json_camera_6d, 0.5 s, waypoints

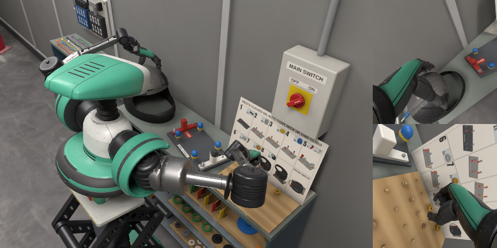R 276 199 1393, 34 82 46, 40 -57 72, 21, tips 15 22 124, 16 72 125, 6 44 74, -10 40 66, -21 39 60. L -183 -255 1585, -1 78 62, -86 31 -41, 96, tips 15 12 123, 21 -106 124, 4 -106 125, -13 -107 122, -28 -104 102. Base. Camera 1095, 0 -78 -62
{"right": {"position": [0.276, 0.199, 1.393], "rotation": [-0.852, 0.060, 0.520, 0.397, -0.573, 0.717], "gripper": 0.021, "thumb": [0.015, 0.022, 0.124], "index": [0.016, 0.072, 0.125], "middle": [0.006, 0.044, 0.074], "ring": [-0.010, 0.040, 0.066], "little": [-0.021, 0.039, 0.060]}, "left": {"position": [-0.183, -0.255, 1.585], "rotation": [0.515, 0.535, -0.670, -0.857, 0.314, -0.408], "gripper": 0.096, "thumb": [0.015, 0.012, 0.123], "index": [0.021, -0.106, 0.124], "middle": [0.004, -0.106, 0.125], "ring": [-0.013, -0.107, 0.122], "little": [-0.028, -0.104, 0.102]}, "base": [0.000, 0.000, 0.000]}

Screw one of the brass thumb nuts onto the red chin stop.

{"right": {"position": [0.318, 0.216, 1.402], "rotation": [-0.889, 0.307, 0.340, 0.082, -0.625, 0.777], "gripper": 0.021, "thumb": [0.015, 0.022, 0.124], "index": [0.015, 0.072, 0.125], "middle": [0.006, 0.044, 0.074], "ring": [-0.010, 0.040, 0.066], "little": [-0.021, 0.039, 0.060]}, "left": {"position": [-0.182, -0.256, 1.584], "rotation": [0.515, 0.535, -0.670, -0.857, 0.315, -0.407], "gripper": 0.096, "thumb": [0.015, 0.012, 0.123], "index": [0.021, -0.106, 0.124], "middle": [0.004, -0.106, 0.125], "ring": [-0.013, -0.107, 0.122], "little": [-0.028, -0.104, 0.102]}, "base": [0.000, 0.000, 0.000]}
